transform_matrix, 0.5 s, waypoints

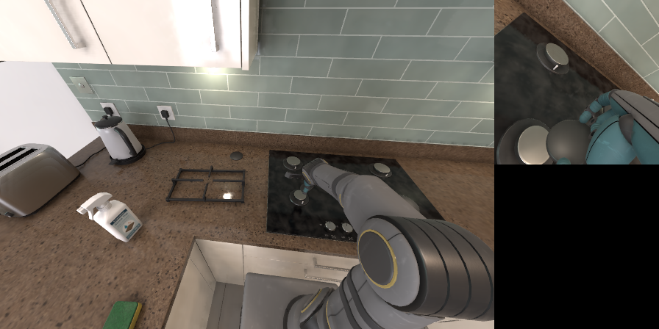R 479 -26 91, -1 0 -100, 92 -40 0, 32, tips 13 9 92, 13 70 93, 5 38 53. Base. Head 6 43. Camera 22 168 620, 73 8 -68, 11 -99 0
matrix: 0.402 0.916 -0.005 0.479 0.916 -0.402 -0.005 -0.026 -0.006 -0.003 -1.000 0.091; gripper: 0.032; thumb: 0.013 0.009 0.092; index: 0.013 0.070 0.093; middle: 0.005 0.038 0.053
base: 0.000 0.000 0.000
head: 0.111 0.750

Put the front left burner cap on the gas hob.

matrix: 0.398 0.918 -0.001 0.485 0.918 -0.398 -0.001 -0.014 -0.002 0.000 -1.000 0.090; gripper: 0.017; thumb: 0.012 0.020 0.090; index: 0.014 0.058 0.090; middle: 0.005 0.038 0.052
